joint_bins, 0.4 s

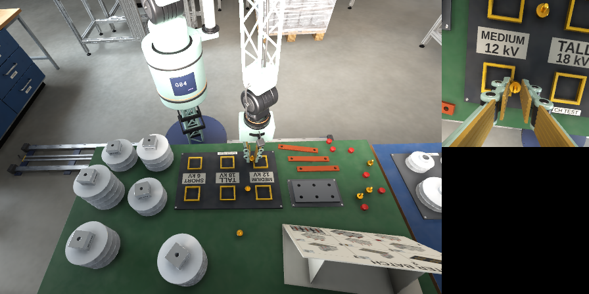R joints -16 50 124 -2 6 37, 625 172 41, 0 0 -100, -33 -94 0, 21. Torso joints 202. Base. Camera 1078 -78 852, -56 14 -82, 32 94 -6

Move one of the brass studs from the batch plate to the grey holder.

124 113 112 131 159 129 1 128 128 128 128
